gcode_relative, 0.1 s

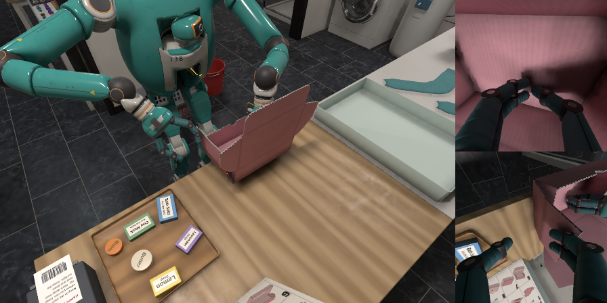R 507 -194 916, 54 44 -72, -4 87 50, 59, tips 0 -39 146, 12 37 147, -12 37 147. L 555 41 821, 26 -24 -94, -4 97 -26, 2, tips 0 9 144, 12 -10 147, -12 -10 147. Base. Camera 1008 -362 1480, -56 34 -75, 54 84 -2

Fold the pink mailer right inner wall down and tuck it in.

T1 G91 G1 X4.1 Y14.4 Z2.0 A0.1 B3.7 C2.0 S59.6
T2 G91 G1 X0.0 Y0.0 Z0.0 A0.0 B0.0 C0.0 S22.5
